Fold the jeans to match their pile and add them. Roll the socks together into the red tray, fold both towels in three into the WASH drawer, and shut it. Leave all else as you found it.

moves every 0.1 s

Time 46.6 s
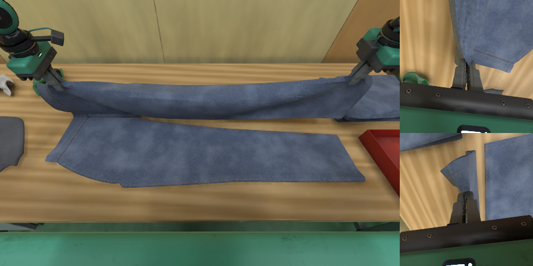C552 R612582361500599516501516401004e657554275 L394587360500599516500516401004e347555273 E500552

R501520474507500500500 L499507471507500500500
R501521475508500500500 L499510471508500501500
R501521477509500500500 L499513471509499501500
R501522478510501500500 L499515471509500500500
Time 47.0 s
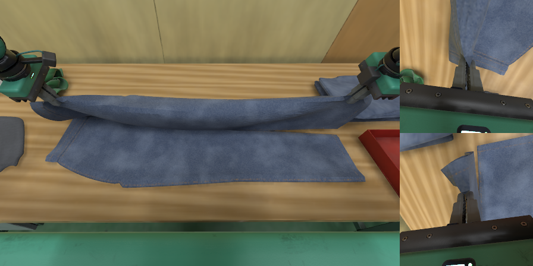C552 R612591352499596527501527404004e662556259 L394592348500596528500528404004e342557257 E500552

R500521478509500499500 L499516473509500500500
R500520476508500499500 L499517475508500500500
R501518474507500500500 L499517479508500500500
R501516471506500500500 L499516482507500500500
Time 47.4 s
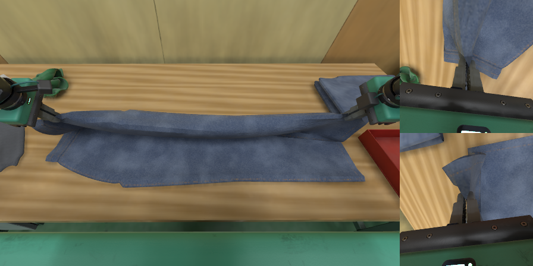C552 R612600343500592538501538408004e664556244 L394599339500592539500539408004e340556242 E500552

R501515469506500500500 L499516483506500500500
R500515470505500500500 L499516485506500500500
R500517470505500500500 L499517486506500500500
R501519472504500500500e496496468 L499517487506500501500
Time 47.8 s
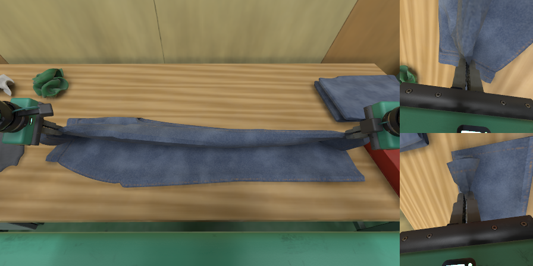C551 R612607331499589545501545411004e664553228 L394606333501588547500547412004e340555232 E500552

R501521474 L499518487505499501500
R501524476502500500500 L499520488506499500500
R501525477502500499500 L499522489506500500500
R501524479 L499523489505500500500e500501487
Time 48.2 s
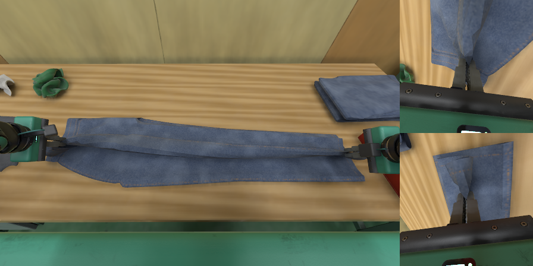C551 R613616321499588548501548412004e663551218 L394615328500584554501554416004e340553225 E500552

R500522483 L499523490505500500500e502501491
R501519487 L499520493504500500500
R501514491 L499516494503500501500
R501508494 L500508497
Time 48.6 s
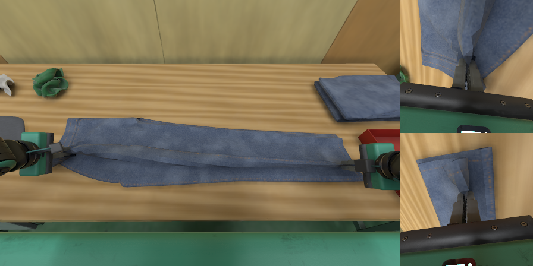C551 R613624316500588548501548412004e662550215 L394622326500582558501558418004e340553222 E500552

L500502498
hold
hold
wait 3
R501500500501500500536 L499501498501500500536
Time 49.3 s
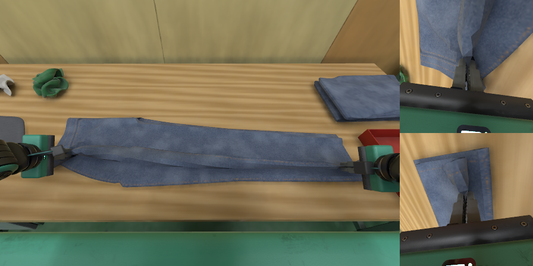C551 R613625316499588548501548412004e662550215 L394624325500581559500559419004e340553222 E500552

R501501500 L499502497502500500500
R500501500 L500502496503500500500
R500501500 L501502496
hold
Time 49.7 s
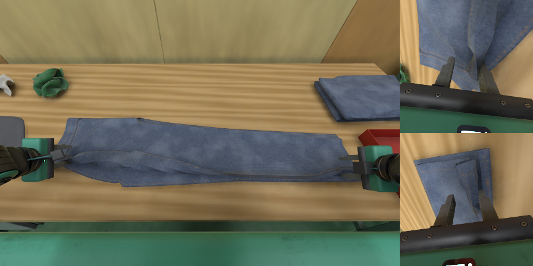C551 R613626316499587549501549413040e662550215 L394625324500579561500561421040e341552221 E500552

R500500500 L500500499501500500500
L500499499
hold
hold
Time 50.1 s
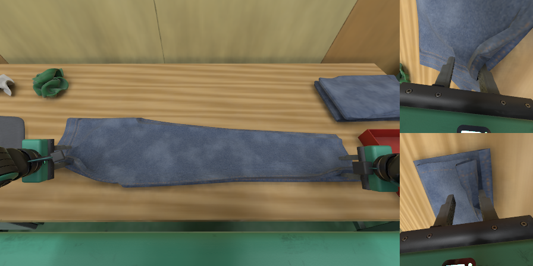C551 R613626316499587549501549413040e662550215 L394625324500579562500562421040e341552220 E500552

R501490490496500500500 L498492489496500500500
R503480483491500500500 L496483479492500500500
R507470481487501500500 L493473476488500500500
R511465486485501500500 L491468481485500500500
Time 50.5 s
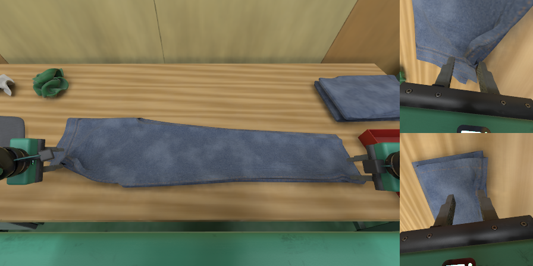C551 R614619311500592539501539408040e661548212 L393619318500585553500553415040e342549214 E500552

R518465496484500500500e503506508 L488466491482500500500
R524467506485499501500 L485466499482500500500e497508516
R530469516486500501500 L484468505482500499500
R531473522488500500500 L483471509484500499500
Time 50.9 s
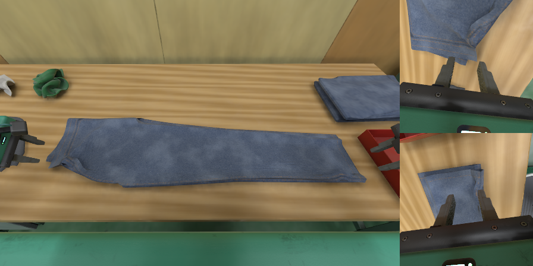C551 R624605313500598518501518402040e663551218 L387606316500595530501530405040e341552218 E500552

R526481521491500500500 L487478509488500500500
R519488516494500500500 L491485508492500500500
R510494507 L495493503496500500500
R503497501
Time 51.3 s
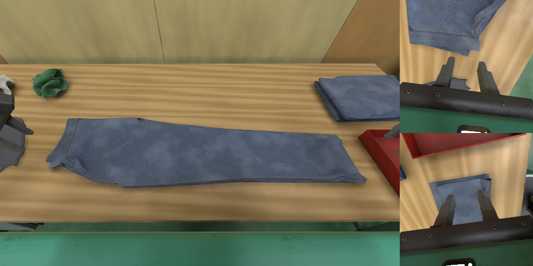C552 R632599320499600509501509400040e664552227 L382599319501598517501517402040e340553226 E500552

L499499499
hold
hold
hold
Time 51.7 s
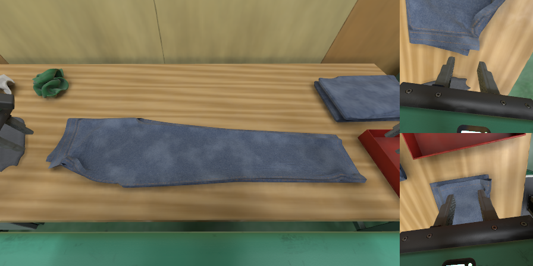C551 R632599320500600509501509400040e664553228 L382599319500598517501517402040e340553227 E500552

R500500500 L500500499
L500500499
hold
hold
R498500501500496500525 L499500505499496500530
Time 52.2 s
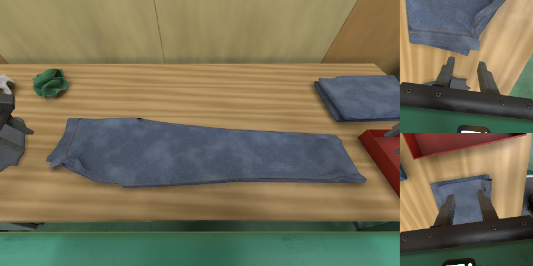C551 R632599320500600509501509400041e664553228 L382599319500598517501517402041e340553227 E500552

R496500503500491500500 L498500511499491499500
R494500506500486500500 L497501517498486498500
R493501506500483500500 L497501519497483498500
R493501506500482500500 L497502519497482498500
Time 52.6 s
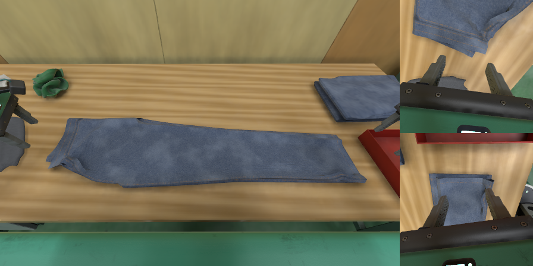C551 R630600323498600509522509403065e665553231 L381600327500599514522514403070e340555235 E500552

R493502506499482500500 L497502518498482498500
R494503505499482500500 L497503517498482497500
R494504505500482501500 L498504517497483497500
R494504505500482501500 L498505515497483498500
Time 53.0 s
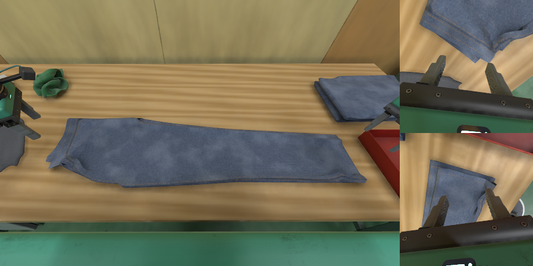C551 R627602325495600507547508412065e665554235 L380602334501600510547508412070e340557244 E500552

R495505504500482500500 L497505514497482498500
R496506504500483500500 L498506513498482498500
R496507503500483500500 L498506512498482498500
R495508503500482500500 L499507510497482498500
